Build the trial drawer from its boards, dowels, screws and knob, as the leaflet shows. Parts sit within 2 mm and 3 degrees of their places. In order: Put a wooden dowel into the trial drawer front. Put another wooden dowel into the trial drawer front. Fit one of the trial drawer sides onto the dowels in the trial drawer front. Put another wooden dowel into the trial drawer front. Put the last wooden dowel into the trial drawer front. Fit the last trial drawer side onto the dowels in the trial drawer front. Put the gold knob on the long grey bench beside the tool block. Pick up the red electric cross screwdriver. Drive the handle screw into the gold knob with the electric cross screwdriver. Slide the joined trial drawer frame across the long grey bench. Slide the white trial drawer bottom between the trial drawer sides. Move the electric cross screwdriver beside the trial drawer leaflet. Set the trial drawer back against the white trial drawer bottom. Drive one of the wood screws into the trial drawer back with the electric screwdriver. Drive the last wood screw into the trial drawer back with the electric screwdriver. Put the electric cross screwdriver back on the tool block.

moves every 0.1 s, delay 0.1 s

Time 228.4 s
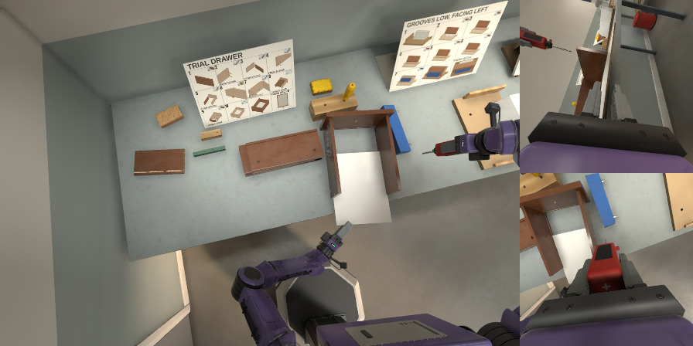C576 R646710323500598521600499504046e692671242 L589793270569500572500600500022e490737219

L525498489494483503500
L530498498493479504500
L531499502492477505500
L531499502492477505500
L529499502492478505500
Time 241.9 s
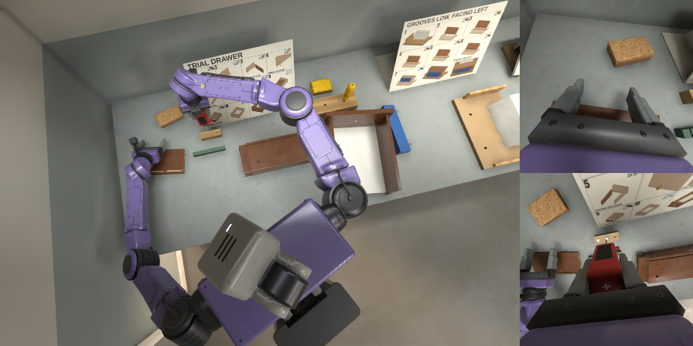C576 R444745367500600501598500522046e524684345 L385786356496565576600500505078e407731235

R501503500
R501504499
R501504499
R500505499
R500505500
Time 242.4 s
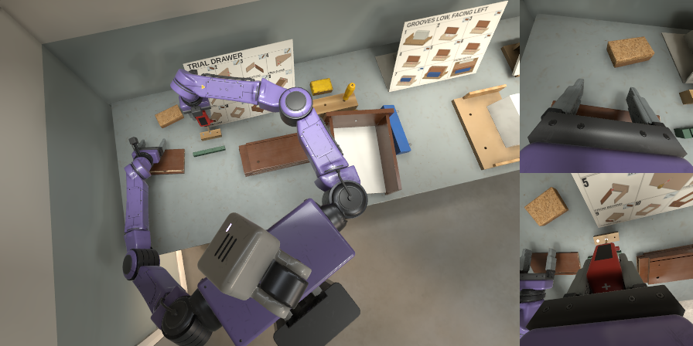C576 R444747367500600500598500522046e525685345 L385786356496565576600500505078e407731235

R500505500
R501498500
R500498500
hold
R500498500
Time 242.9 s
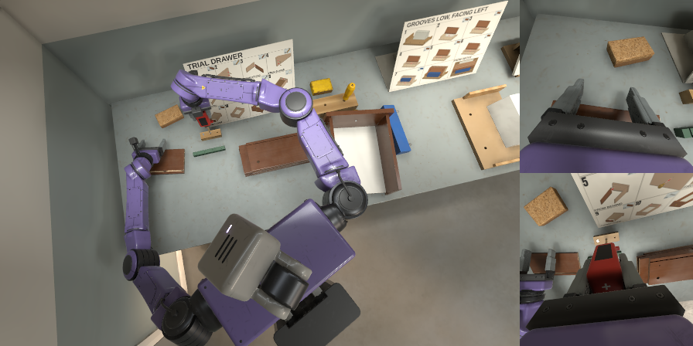C576 R444747367500600500598500522046e525686345 L385786356496564576600500505078e407731235

hold
hold
R500499500
R500501500
R500504500
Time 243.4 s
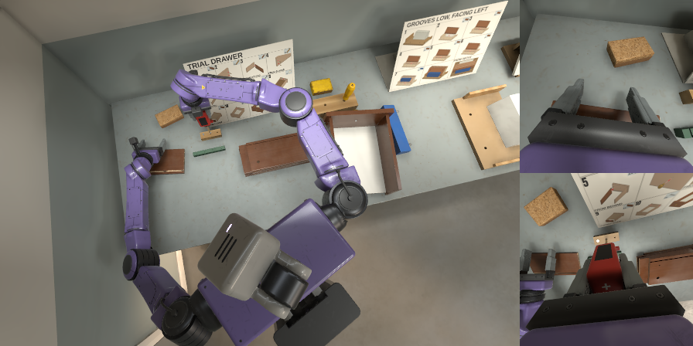C576 R444747367500600501598500522046e525686345 L385786356496564576600500505078e407731235

R500505499
R500507499
hold
R500506500
R500505501499500500500
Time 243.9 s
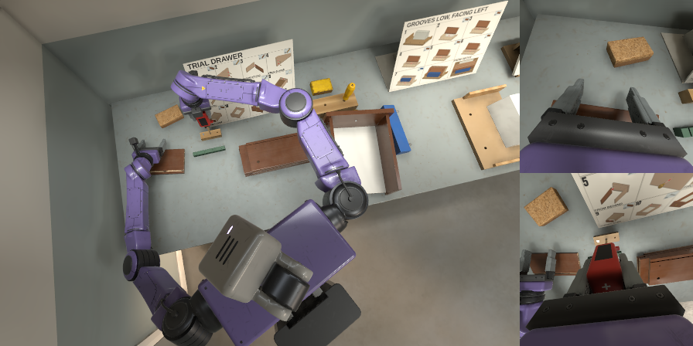C576 R444748367500600501598500522046e524686345 L385786356496564576600500505078e407731235

hold
hold
R501504500
hold
hold
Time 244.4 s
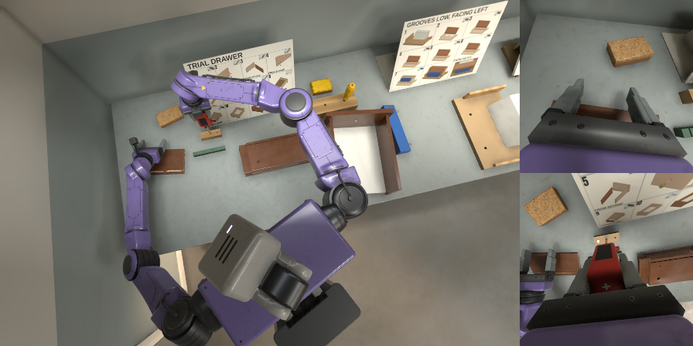C576 R444748367500600501597500522046e524686345 L385786356496564576600500505078e407731235

hold
hold
R500494500
R500483500
R500474500
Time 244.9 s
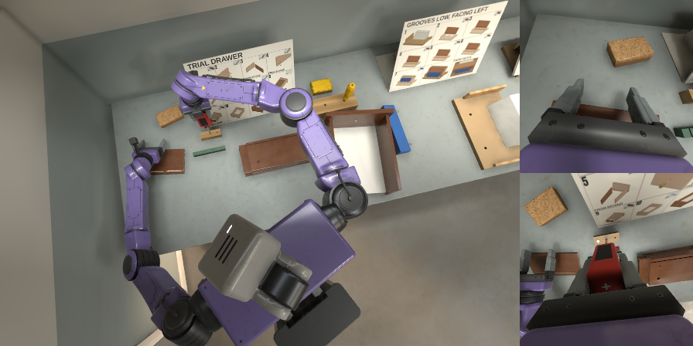C576 R444747367500600500598500522046e525686345 L385786356496564576600500505078e407731235

R500469500
R501476499
hold
hold
hold
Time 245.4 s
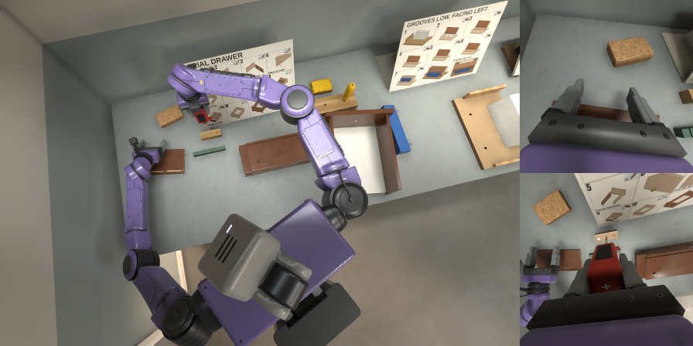C576 R444739367500600500598500522046e525681345 L385786356496564576600500505078e407731235

hold
hold
hold
L501508500
L502517502
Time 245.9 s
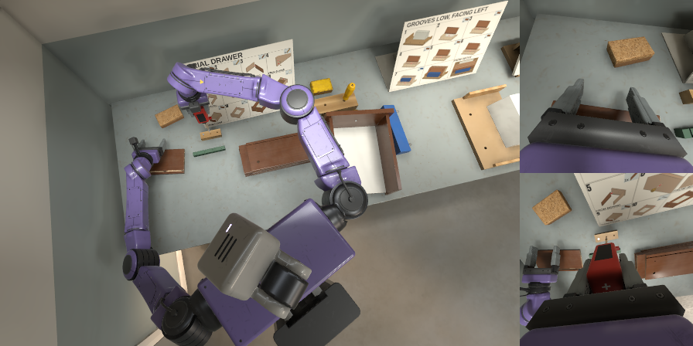C576 R444739367500600500598500522046e525681345 L385786356496564576600500505078e407731235

L502521501
L501519499
L501512495
L501507490500499500500
L499503482499495500500
